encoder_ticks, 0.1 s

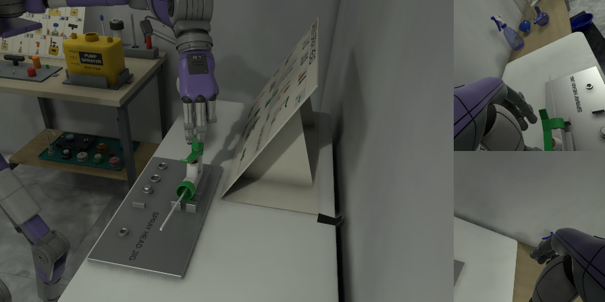R joints 138 41 -63 92 -101 107 -134, 520 -185 417, 0 0 -100, 100 0 0, 96, tips 15 -12 123, 21 106 124, 4 106 125, -13 107 122. L joints 116 48 -85 87 95 -58 -9, 596 155 145, 0 0 -100, -67 74 0, 33, tips 14 -23 125, 24 -71 126, 6 -70 125, -10 -40 66. Torso joints 430. Camera 950 -343 508, -41 72 -56, 86 51 3
3618,2518,1332,3093,896,3266,525,96,15,-12,123,21,106,124,4,106,125,-13,107,122,3369,2589,1076,3041,3131,1389,1942,33,14,-23,125,24,-71,126,6,-70,125,-10,-40,66,430

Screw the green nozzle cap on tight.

3616,2519,1332,3094,896,3265,525,96,15,-12,123,21,106,124,4,106,125,-13,107,122,3401,2647,1033,3120,3039,1407,2139,34,15,-22,124,24,-72,126,6,-71,125,-10,-40,66,431
